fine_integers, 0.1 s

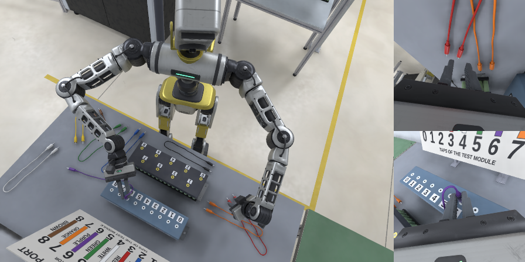R 571 -132 147, 75 36 -55, 43 -90 0, 12. L 492 314 59, -30 -30 -91, 70 -71 0, 25. Base. Camera 717 92 1102, -46 0 -89, -19 98 9
57056,-13207,14749,-25293,-5777,-13626,1173,49242,31388,5900,26961,11071,-5958,2505,0,0,0

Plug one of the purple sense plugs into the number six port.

57040,-13194,14190,-25298,-5775,-13626,8,49241,31396,5901,26961,11072,-5956,2505,-22,-2,1
